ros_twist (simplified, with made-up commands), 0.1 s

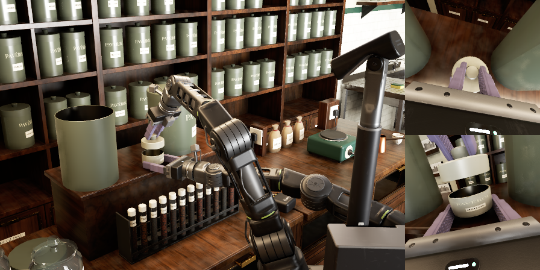R 479 598 278, 47 88 -1, 88 -47 0, 78. L 482 599 381, 44 43 -79, 71 -70 1, 27. Camera -1006 340 907, 94 5 -33, 5 -100 0

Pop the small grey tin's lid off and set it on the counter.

right_twist: {linear: {x: 0.000, y: 0.000, z: 0.000}, angular: {x: 0.00, y: 0.00, z: 0.00}}
right_gripper: {position: 0.068}
left_twist: {linear: {x: -0.001, y: -0.002, z: 0.033}, angular: {x: 0.00, y: 0.00, z: 0.00}}
left_gripper: {position: 0.000}
